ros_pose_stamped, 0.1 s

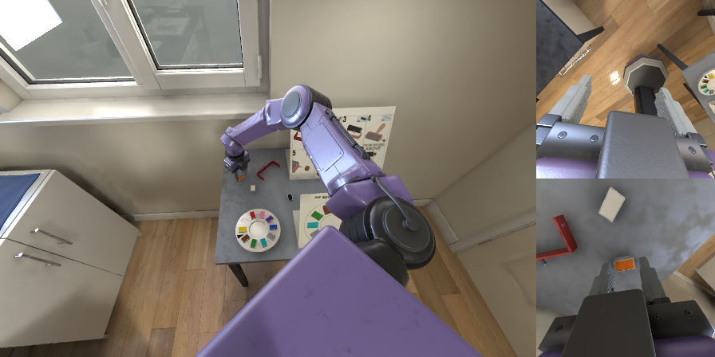R 580 -309 36, 0 0 -100, -7 100 0, 39. L 468 310 437, 0 0 -100, 0 -100 0, 94. Base. Head -42 54. Camera 104 -49 735, 44 -39 -81, -67 -74 0
right_pose: {position: {x: 0.5804, y: -0.3093, z: 0.0357}, orientation: {x: -0.034, y: 0.999, z: 0.000, w: 0.000}}
right_gripper: {position: 0.0392}
left_pose: {position: {x: 0.4678, y: 0.3104, z: 0.4370}, orientation: {x: -1.000, y: 0.000, z: 0.000, w: 0.000}}
left_gripper: {position: 0.0940}
base: {forward: 0.0000, left: 0.0000, turn_left: 0.000}
head: {pan: -0.731, tilt: 0.942}

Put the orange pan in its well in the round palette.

right_pose: {position: {x: 0.5824, y: -0.3097, z: 0.0235}, orientation: {x: -0.032, y: 0.999, z: 0.000, w: 0.001}}
left_pose: {position: {x: 0.4680, y: 0.3103, z: 0.4369}, orientation: {x: -1.000, y: 0.000, z: 0.000, w: 0.000}}
head: {pan: -0.730, tilt: 0.942}
